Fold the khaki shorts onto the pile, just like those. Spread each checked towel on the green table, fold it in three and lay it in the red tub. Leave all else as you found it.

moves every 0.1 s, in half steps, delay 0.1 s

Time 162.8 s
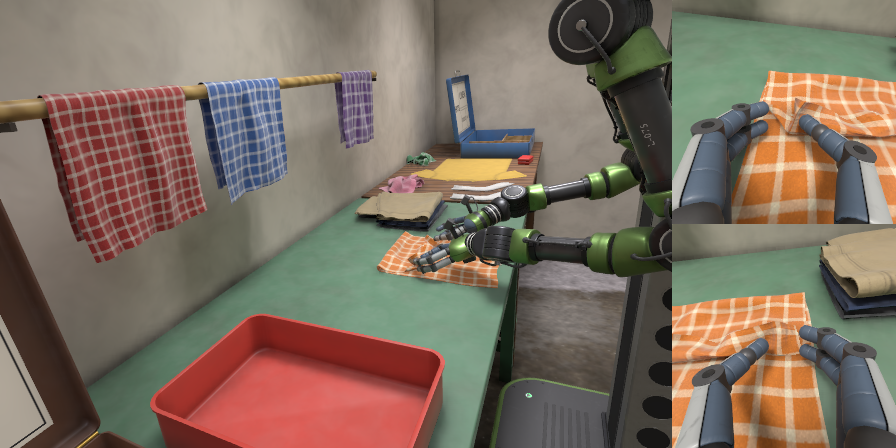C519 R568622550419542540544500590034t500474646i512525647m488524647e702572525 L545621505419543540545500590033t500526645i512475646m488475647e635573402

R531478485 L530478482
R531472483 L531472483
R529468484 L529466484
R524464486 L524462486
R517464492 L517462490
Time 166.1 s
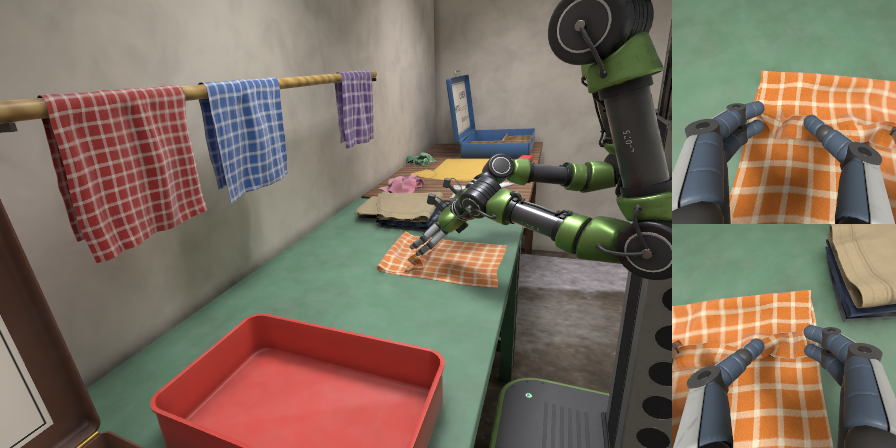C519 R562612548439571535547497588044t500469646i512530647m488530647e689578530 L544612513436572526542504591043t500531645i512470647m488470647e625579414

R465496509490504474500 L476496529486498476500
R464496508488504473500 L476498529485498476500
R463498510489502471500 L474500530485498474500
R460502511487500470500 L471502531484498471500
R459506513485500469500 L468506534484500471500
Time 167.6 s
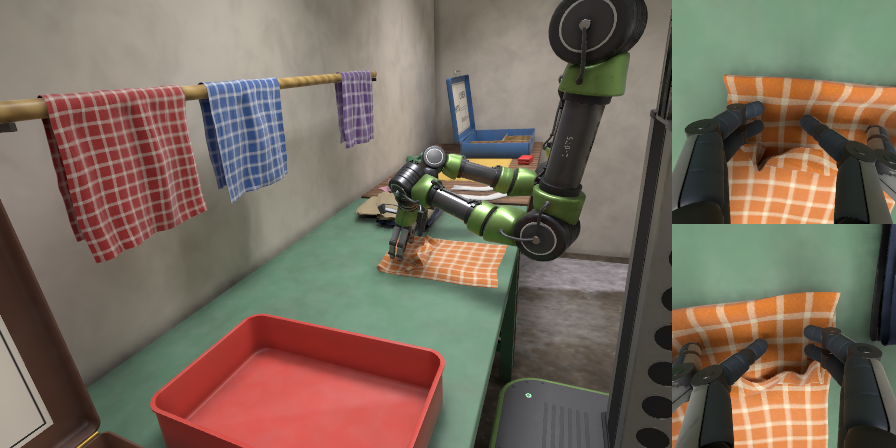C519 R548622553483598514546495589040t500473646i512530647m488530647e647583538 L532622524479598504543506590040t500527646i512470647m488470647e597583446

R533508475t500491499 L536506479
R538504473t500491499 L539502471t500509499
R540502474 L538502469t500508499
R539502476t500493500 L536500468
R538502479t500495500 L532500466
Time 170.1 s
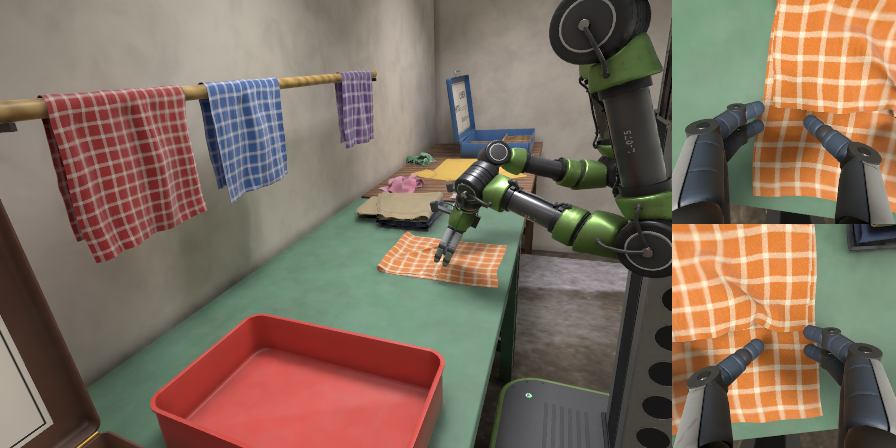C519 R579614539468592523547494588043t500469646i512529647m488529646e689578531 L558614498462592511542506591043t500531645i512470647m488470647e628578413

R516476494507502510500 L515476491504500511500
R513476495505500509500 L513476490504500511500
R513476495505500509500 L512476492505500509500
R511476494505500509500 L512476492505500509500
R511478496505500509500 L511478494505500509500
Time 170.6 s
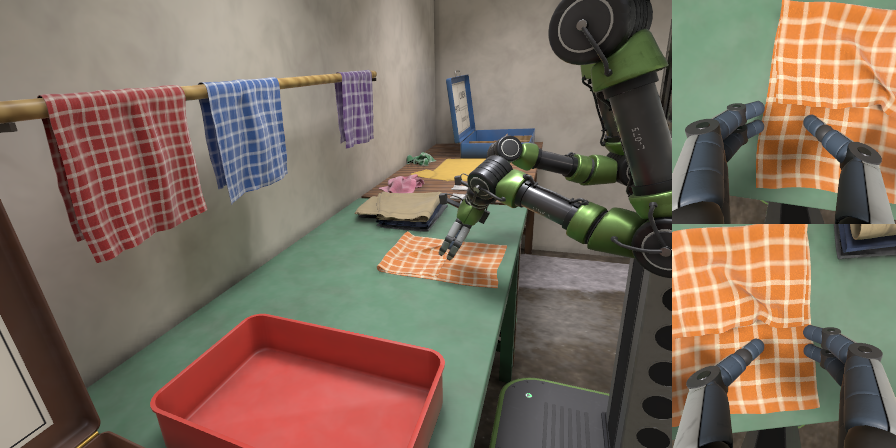C519 R581609538462589526547494588043t500469646i512529647m488529646e695576533 L561609497456589514542506591043t500531645i512470647m488470647e631576407

R509480495503500508500 L509478495503500508500
R508482497503500508500 L509482495504500506500
R505486498 L505486498
hold
hold
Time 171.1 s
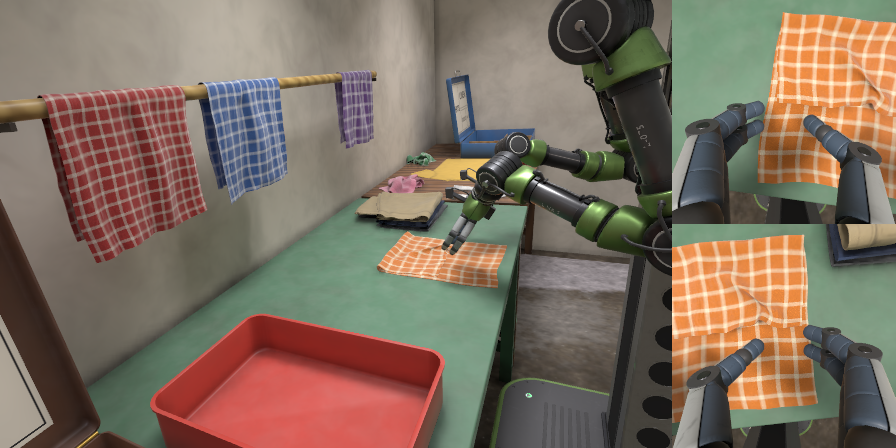C519 R583606537458587528548494588043t500469646i512529647m488529646e699575534 L562606496453587516541506591043t500531645i512470647m488470647e632574404

hold
L501500498
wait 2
L500500500
R500502500e502492501 Le499492497
Re504486502
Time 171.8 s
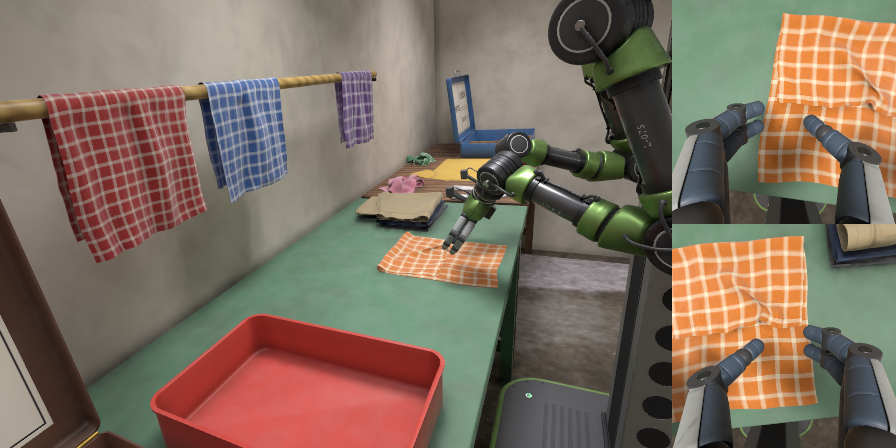C519 R583606537458586528548495588043t500469646i512529647m488529646e699574534 L562606496453587516541506591043t500531645i512470647m488470647e632574404

Re504478500 L500502500e502478495
Re506472501 Le502472495
Re506466501 Le503466493
Re506460501 Le502460495
Re506456501 Le502456495
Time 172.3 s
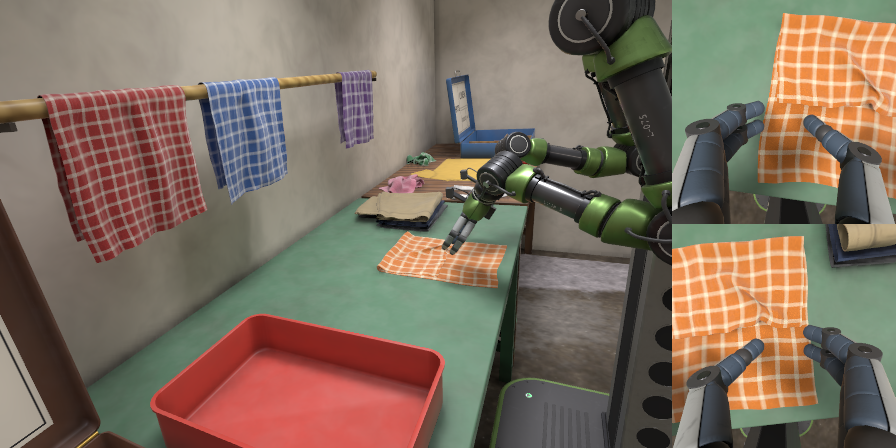C519 R583606537458586528548494588043t500469646i512529647m488529646e700569534 L562606496453587516541506591043t500531645i512470647m488470647e633568403

Re506450501 Le502450495
Re504448500 Le502448495
Re504444500 Le502444496
Re502442501 Le499442497
Re502442501 Le499442497
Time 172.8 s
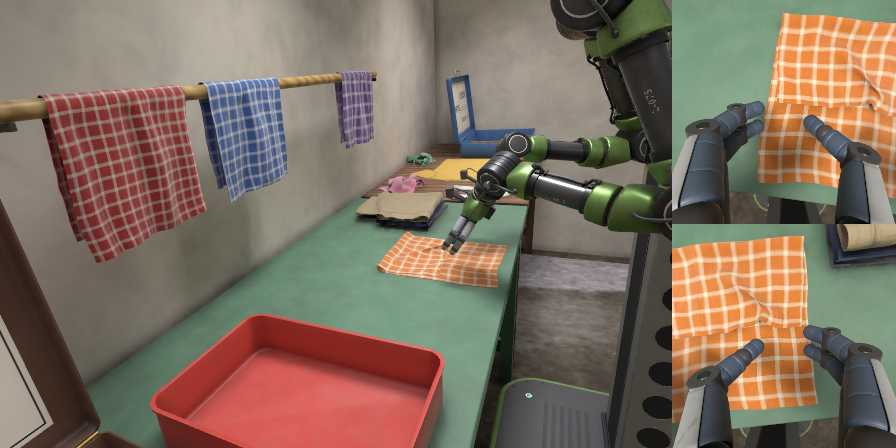C519 R583606537458586528548494588043t500469646i512529647m488529646e700559533 L562606496453587516541506591043t500531645i512470647m488470647e633558402

Re500442500 Le498442499
Re497444501 Le497444501
Re497444501 Le497444503
Re496444500 Le497444503
Re493444501 Le496444505
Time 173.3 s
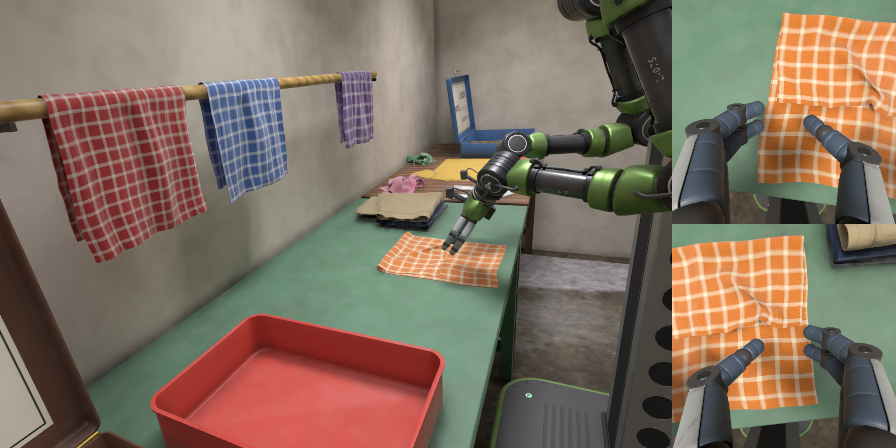C519 R583606537458586528548494588043t500469646i512529647m488529646e700547534 L562606496453587516541506591043t500531645i512470647m488470647e633547403

Re493444501 Le495446507
Re491446500 Le493446506
Re490448502 Le493448506
Re488452501 Le492450508
Re490456502 Le493456506
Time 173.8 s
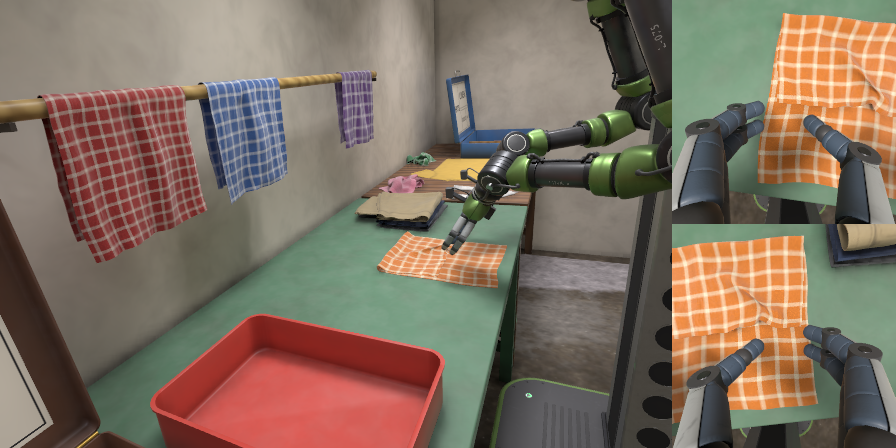C519 R583606537458586528548494588043t500469646i512529647m488529646e698537534 L562606496453587516541506591043t500531645i512470647m488470647e632537404

Re491462500 L500498500e493462506
R501498498e493468501 Le493470506
Re493474501 Le496474505
hold
Re496486500 L501498498e497486501
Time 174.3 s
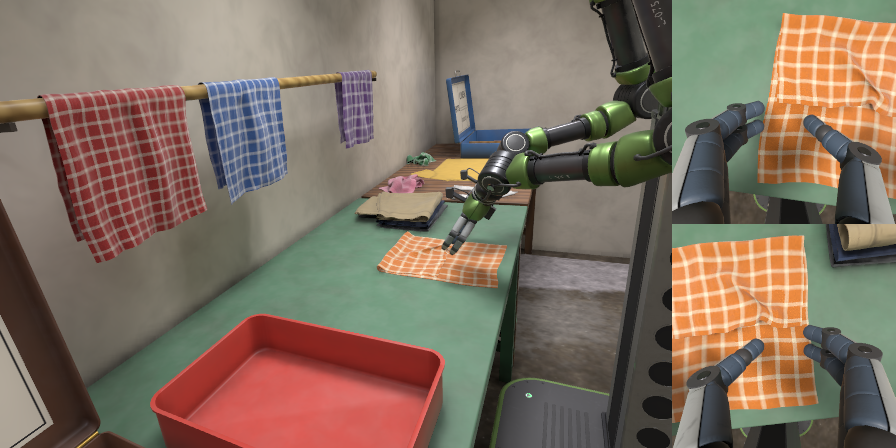C519 R583606537458586528548495588043t500469646i512529647m488529646e696531534 L562606496453587516541506591043t500531645i512470647m488470647e631530406

R502498501
hold
hold
hold
R504500502502494496500t500505500i500495500m500495500 L503498499497506501500t500496500i500505500m500505500
R506500501502488495500 L504500495494512499500
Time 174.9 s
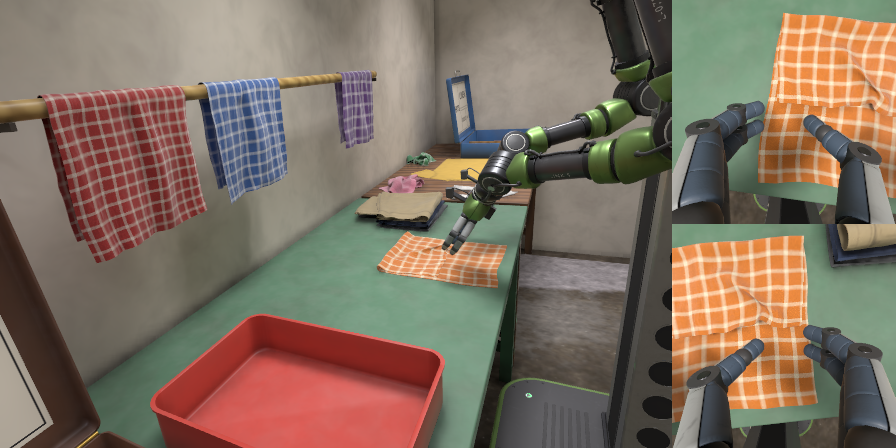C519 R583606537458586528547494588043t500469646i512529647m488529646e696530534 L562606496453587516542506591043t500531645i512471647m488471647e631529406

R511500500503482493500t500505500i500495500m500495500 L508500492492518499500t500496500i500505500m500505500
R513500501504478491500t500501500i500499500m500499500 L509500491490522498500t500496500i500504500m500504500
R514502502505474489500t500507498i500495499m500495499 L509502489488526497500m500503499
R514502502506470487500t500503500i500498500m500498500 L509502489486530496500t500490497i500508498m500508498
R517504501506468487500t500506498i500495499m500496499 L511504490485532495500t500498500i500502500m500502500
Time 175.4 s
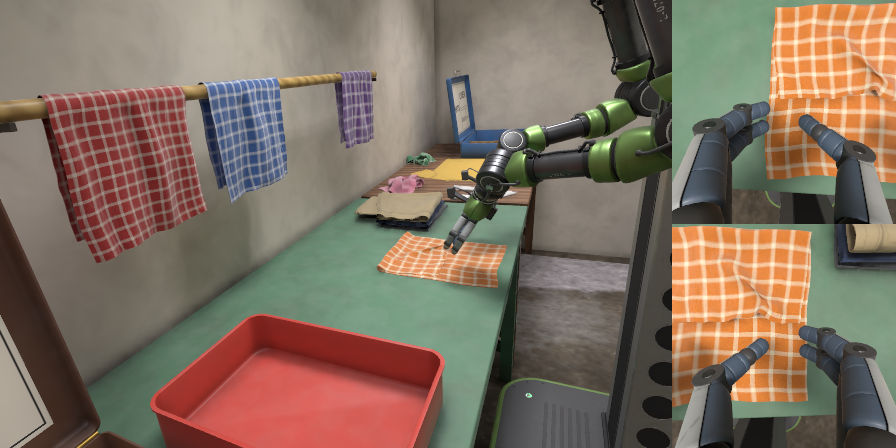C519 R585606537460588525535490593029t500477645i512523646m488523646e695530531 L563606494456588517553511584029t500524645i512477647m488477646e632530408

R517504501505466485500t500499500i500501500m500501500 L512504488485534495500t500493498i500506498m500506499
R520504500505466485500t500499501i500500501m500500501 L512504488485536495500t500503502i500497501m500497501
R520504500505464483500i500501501 L513504486484536497500i500497501m500497501
R522506499507462484500t500499501 L515506487482538496500
R522508499507460484500 L515506485480538496500
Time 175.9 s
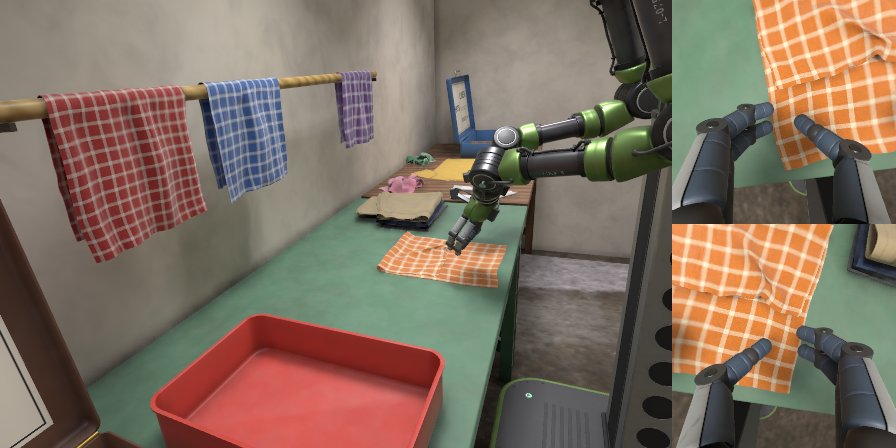C519 R589607537463591519511484598028t500477645i512522647m488522647e692531529 L566607492462591517572517567026t500522645i512479646m488479646e632531411

R522508499508460482500 L517508486481540494500t500501500
R522508499508458482500 L517508486481540494500
R521508496508458482500 L518508488481542494500
R521508496506458481500 L518508488481542494500
R521508496504458480500 L518508488481544494500
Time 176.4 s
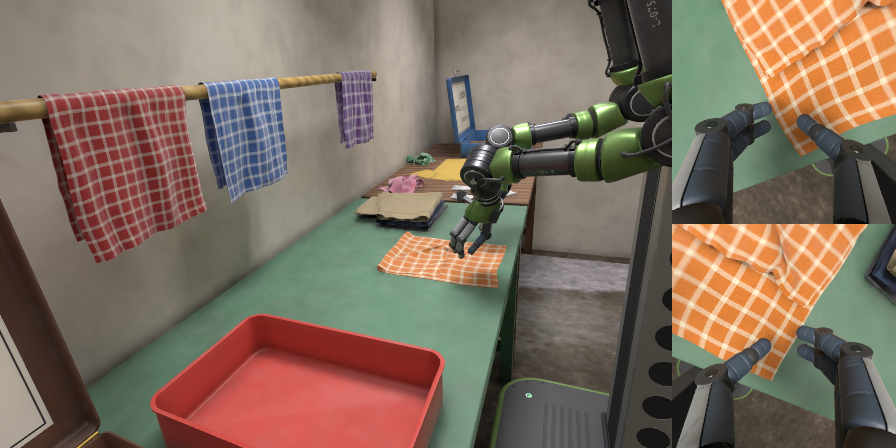C519 R593609537469594515481479596028t500477646i512522647m488522647e688533529 L570609489470594515588522543028t500523646i512478647m488478647e629532414

R521510496502456481500 L518510488484544493500
R521510496502456481500 L518510488484544491500
R521510496501458483500 L520510489485542489500
R522510494501458483500 L518510488485542489500
R520510494501458483500 L520510489485542489500
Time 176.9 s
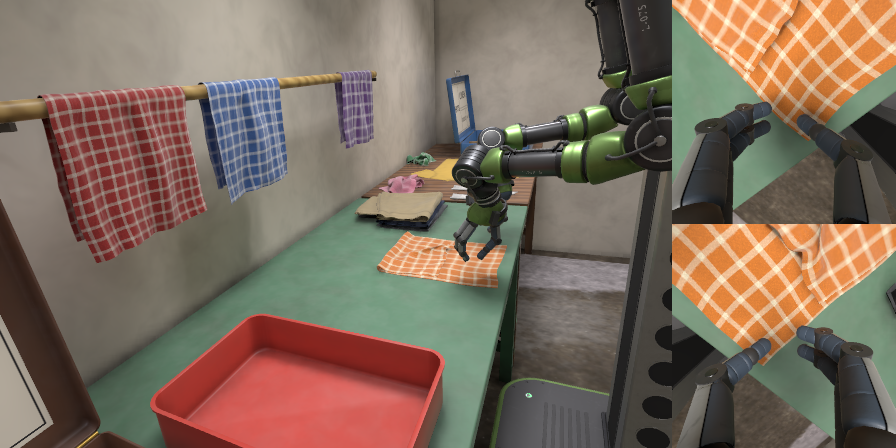C519 R598611536478597509451481585028t500477646i512522647m488522647e683534530 L573611487479597512597520512028t500523646i512478647m488478647e625534418

R520512494501458483500 L518512488487540490500
R520512494501460483500 L517512490486540492500
R518514493501462483500 L517516490486538492500
R518516493500464485500 L517516490486536492500
R518516493500466485500 L520516489488534493500
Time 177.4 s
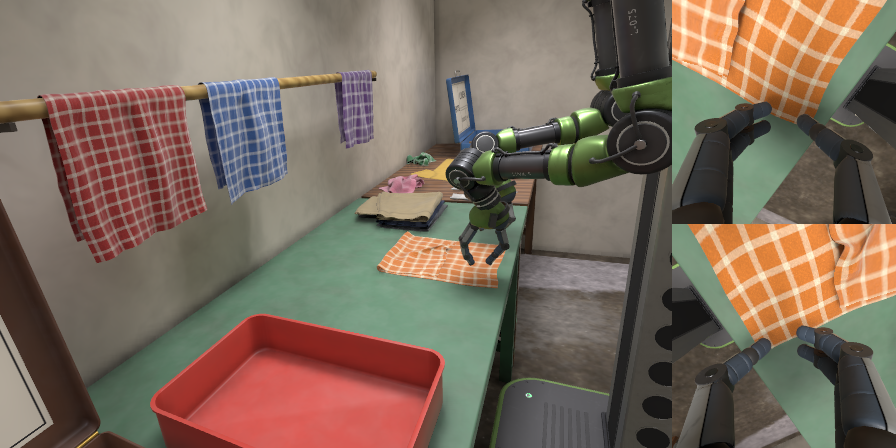C519 R602614535487599505428487568028t500477646i512522647m488522647e678536532 L577614485488599508598513484028t500523646i512478647m488478647e621536421

R517518492499468487500 L520516489489532491500
R519520491499470487500 L519520491491530491500
R517524490497472488500 L519524491491528490500
R518526488497476488500 L519528491492524488500
R517526490497480488500 L517526492492520488500
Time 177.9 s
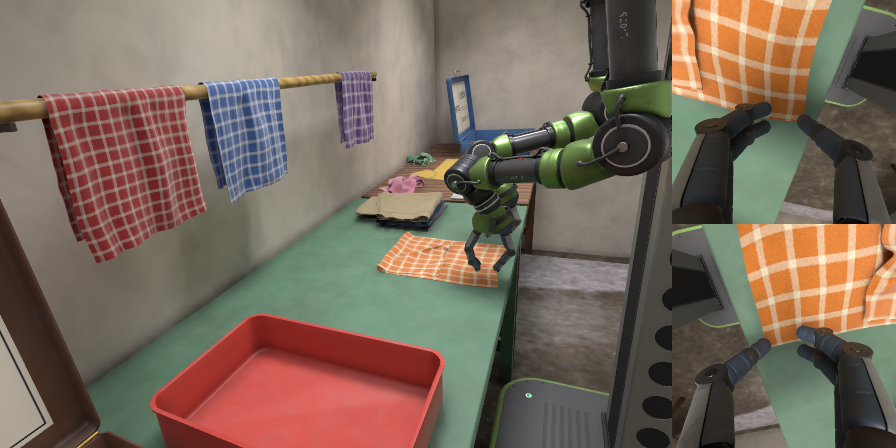C519 R605618533495600502414495551028t500477646i512522647m488522647e674537534 L581618483495600502593505463028t500523646i512478647m488478647e617536423

R514520493497486492500 L511520494495514491500
hold
hold
hold
hold
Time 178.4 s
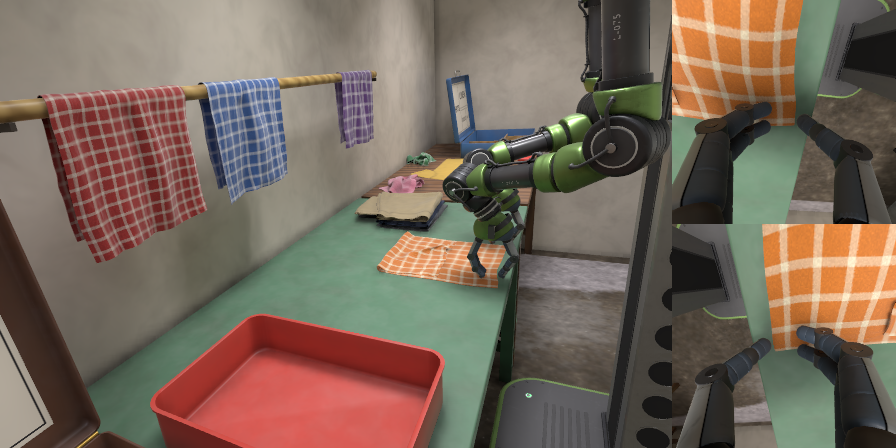C519 R607621532500600500410500545028t500477646i512522647m488522647e673537534 L583621482500600500589500455028t500523646i512478647m488478647e616537425

R501504498 L502504501
R501510498 L504510502
R501514498 L505514502
R503516499501500498500 L505514502
L505510502
L504506502
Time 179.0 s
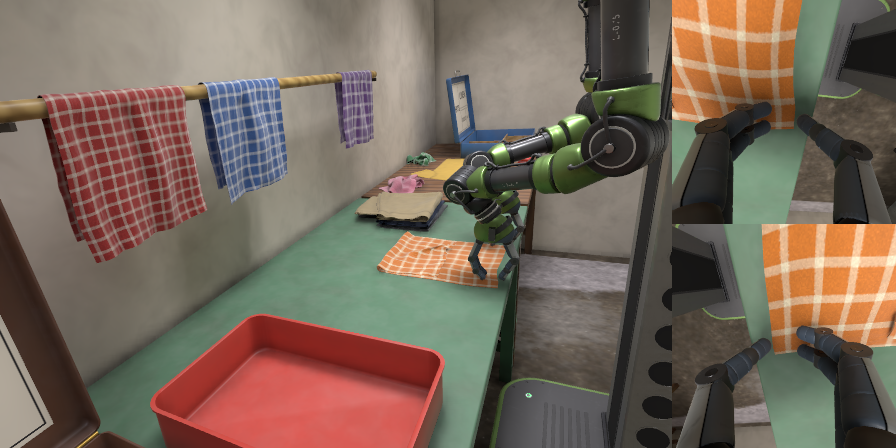C519 R607623532500600500411500545028t500477646i512522647m488522647e672537534 L583623482500600500590500455028t500523646i512478647m488478647e615537426

hold
hold
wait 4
L503498497
hold
hold
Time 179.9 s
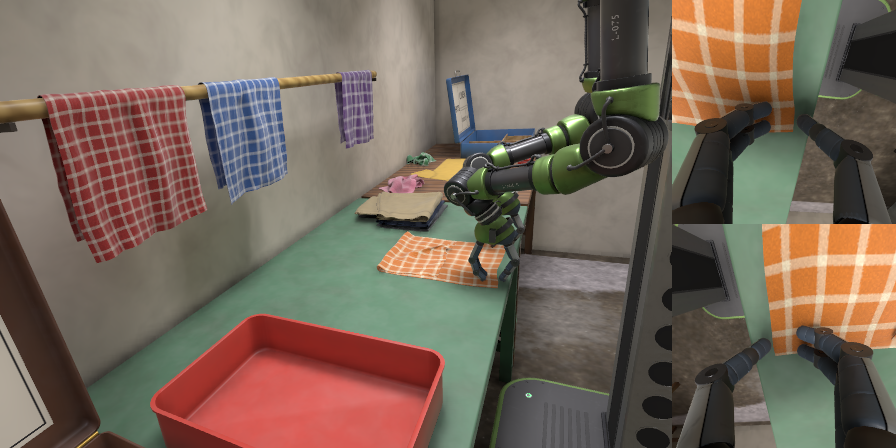C519 R607624532500600500411500545028t500477646i512522647m488522647e671537534 L584624482500600500590500455028t500523646i512478647m488478647e615537425

hold
L500500500
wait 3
R501502498 L501502498
R501504498 L501504498
L501506498
R502504501 L502506501
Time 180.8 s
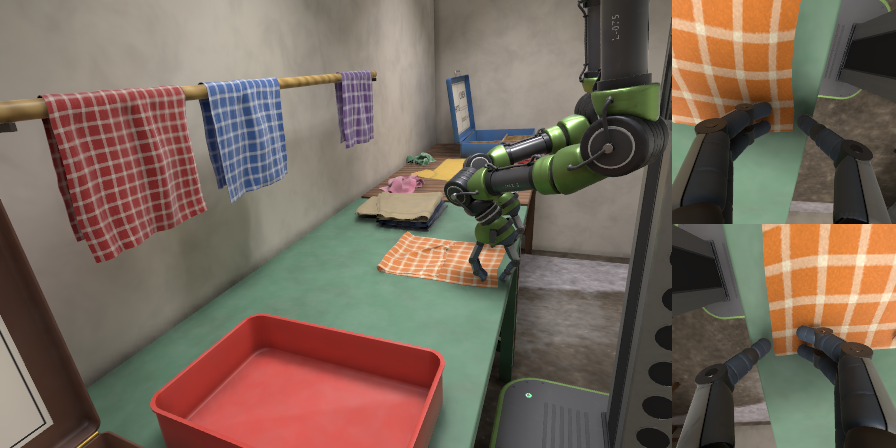C519 R607624532501600500411500545028t500477646i512522647m488522647e671537534 L584624482500600500590500455028t500523646i512478647m488478647e615537426

R502504501 L502506501
R502506501
R501506498 L501504498
L501504498
R501504498 L501506498
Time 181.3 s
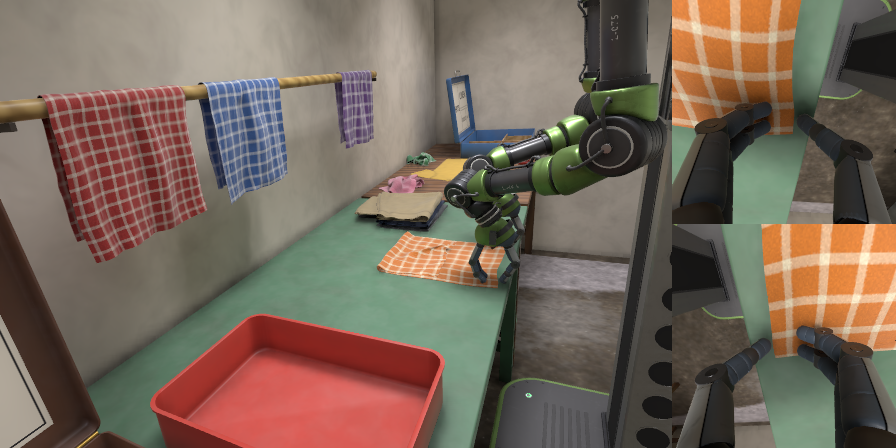C519 R607625532500600500411500545028t500477646i512522647m488522647e671537534 L584625482500600500590500455028t500523646i512478647m488478647e615537426

hold
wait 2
Rt500504500i500495500m500496500 Lt500495500i500504500m500504500
R500504500t500505500m500495500 L500504500
R497504501t500505500i500495500m500495500 L497504501t500495500i500505500m500504500
R497504503t500505500i500495500m500495500 L495504502t500495500i500504500m500504500
